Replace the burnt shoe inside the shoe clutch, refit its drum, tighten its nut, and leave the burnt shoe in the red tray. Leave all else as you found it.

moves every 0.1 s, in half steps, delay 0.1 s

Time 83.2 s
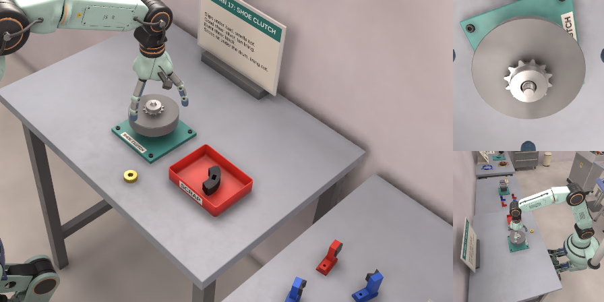C545 R474760550500600500400500504140t500421647i568539647m432539647e405674502

hold
hold
R499476498t500512500i491495500m510495500
R496454491
R489454464i491495499m509495499
R481466435t500505499i492495499m508495499
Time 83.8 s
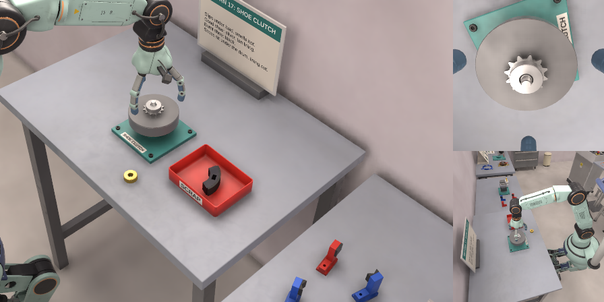C545 R474754549500600500400500504120t500432647i559534647m441534647e404673501

R476482415t500505500i491495500m509495500
R473496404t500505500i490494500m510494500
R470504399t500506500i490494500m510494500
R471510402t500508500i490494500m510494500
R475530411t500508500i490494500m510494500
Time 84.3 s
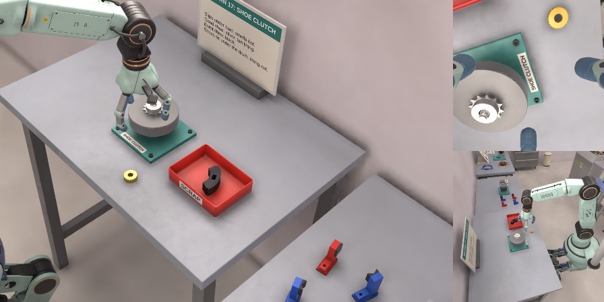C545 R467751524500600501400500504094t500440647i546527647m454526647e391666490

R478552426t500508500i490494500m510494500
R486566451t500508500i490494500m510494500
R492572475t500508500i491495500m509495500
R498568491t500511500i495497500m505498500
R500558498t500512500i496498500m503498500
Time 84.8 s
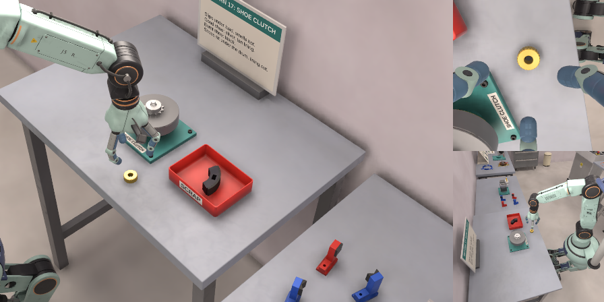C545 R463767510500600500400500504065t500453647i532518647m468518647e388664487

R500546500t500508500i499500500m501499500
R500534500t500510498i485491495m515491495
R500520500t500504500i499500500m501500500
Rt500511497i487493495m512493495
Rt500499501i506504502m493504502
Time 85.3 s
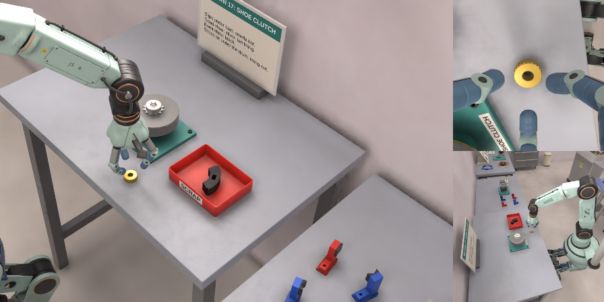C545 R463776510500600500400500504043t500467646i524514645m476514645e393666488

Rt500498501
R500502500t500501502i500500503m500500503
R500514500i498498501m503499501
R500526498t500505500i496497500m504498500
R500534498t500506500i495497500m505497500
